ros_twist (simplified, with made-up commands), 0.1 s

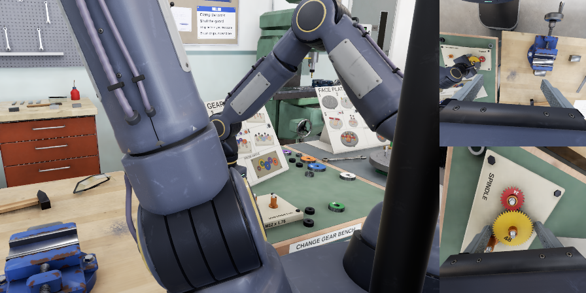R 484 -41 39, 0 0 -100, 88 48 0, 83. L 402 194 417, 0 0 -100, 0 100 0, 110. Base. Camera -228 328 449, 86 -43 -29, -45 -90 1

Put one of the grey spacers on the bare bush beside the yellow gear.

right_twist: {linear: {x: 0.000, y: -0.006, z: 0.051}, angular: {x: 0.00, y: 0.00, z: 0.00}}
right_gripper: {position: 0.089}
left_twist: {linear: {x: 0.000, y: 0.000, z: 0.000}, angular: {x: 0.00, y: 0.00, z: 0.00}}
left_gripper: {position: 0.110}
cmd_vel: {linear: {x: 0.000, y: 0.000}, angular: {z: 0.00}}
